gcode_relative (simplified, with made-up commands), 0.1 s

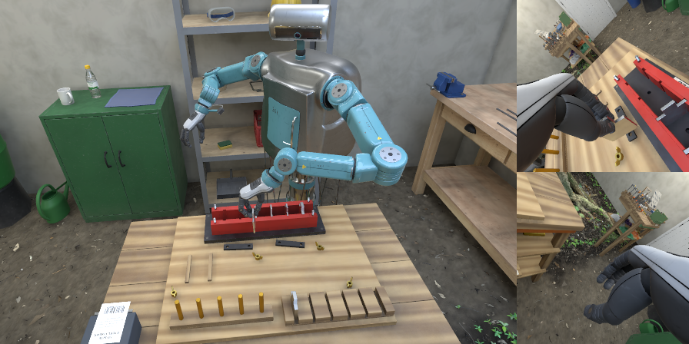R 403 -257 1025, 0 0 -100, 100 0 0, 40, tips 15 19 124, 21 74 126, 4 74 125. L 447 260 1010, 0 0 -100, -87 49 0, 0, tips 14 -38 124, 20 -52 126, 5 -55 125. Base. Camera 878 953 1716, -46 -69 -56, -82 57 -3

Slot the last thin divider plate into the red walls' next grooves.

T1 G91 G1 X0.0 Y0.0 Z0.0 A0.0 B0.0 C0.0 S40.2
T2 G91 G1 X-1.3 Y-21.0 Z-0.6 A0.1 B0.0 C-0.2 S0.6
T2 M100 (thumb) 1.1 0.4 0.0
